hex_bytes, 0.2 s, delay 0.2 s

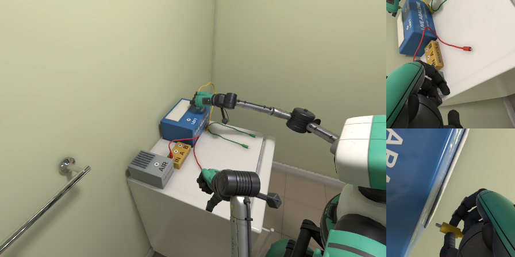R 18 536 910, -25 32 91, -97 -1 -26, 1, tips 18 36 106, 18 58 108, 6 45 62, -10 43 56, -22 42 51. L 38 521 313, -38 92 -7, -12 -13 -98, 14, tips 17 -26 107, 17 -67 108, 6 -43 74, -10 -40 66, -21 -39 60. Base. Camera 1553, -1 63 78, 100 1 0

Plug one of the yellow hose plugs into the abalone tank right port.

8427FE81A800800800FF9800800800800800800800800800800800800800800800800800800800800800DBE800800800800800800800800800800800800800800800800800800
